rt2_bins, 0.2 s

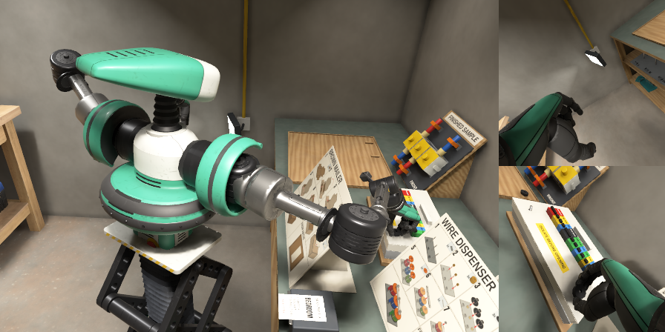R 425 -546 99, 0 -1 -100, 81 -59 1, 18, tips 15 31 123, 24 65 125, 6 64 124, -10 40 60, -21 40 54. L 404 289 250, 1 -1 -100, -83 -56 0, 38, tips 15 -10 124, 16 -83 126, 7 -44 74, -10 -41 66, -21 -39 59. Base. Camera -586 -634 826, 74 46 -49, 54 -84 3

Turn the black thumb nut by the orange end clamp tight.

0 128 128 128 129 126 49 247 127 124 130 129 130 130 129 130 129 128 129 127 128 129 126 128 128 128 128 128 128 154 128 128 128 128 128 128 128 128 128 128 128 128 128 128 128 128 128 128
